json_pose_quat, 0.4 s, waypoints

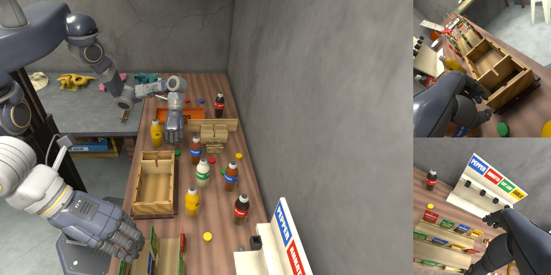R 430 -411 350, 0 0 -100, 100 0 0, 96, tips 15 -12 123, 21 106 124, 4 106 125, -13 107 122, -28 104 102. L 398 142 119, -2 -3 -100, -10 99 -3, 18, tips 15 -30 124, 21 -63 125, 4 -64 126, -12 -63 122, -27 -66 109. Base. Camera 636 -624 834, -8 75 -66, 99 14 4
{"right": {"position": [0.430, -0.411, 0.350], "rotation": [0.002, -0.707, -0.707, 0.000], "gripper": 0.096, "thumb": [0.015, -0.012, 0.123], "index": [0.021, 0.106, 0.124], "middle": [0.004, 0.106, 0.125], "ring": [-0.013, 0.107, 0.122], "little": [-0.028, 0.104, 0.102]}, "left": {"position": [0.398, 0.142, 0.119], "rotation": [0.012, 0.052, -0.998, 0.014], "gripper": 0.018, "thumb": [0.015, -0.030, 0.124], "index": [0.021, -0.063, 0.125], "middle": [0.004, -0.064, 0.126], "ring": [-0.012, -0.063, 0.122], "little": [-0.027, -0.066, 0.109]}, "base": [0.000, 0.000, 0.000]}

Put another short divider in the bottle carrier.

{"right": {"rotation": [0.001, -0.707, -0.707, 0.000]}, "left": {"position": [0.466, 0.239, 0.122], "rotation": [0.007, 0.076, -0.997, 0.006], "thumb": [0.015, -0.031, 0.124], "middle": [0.004, -0.063, 0.126], "little": [-0.028, -0.066, 0.109]}}
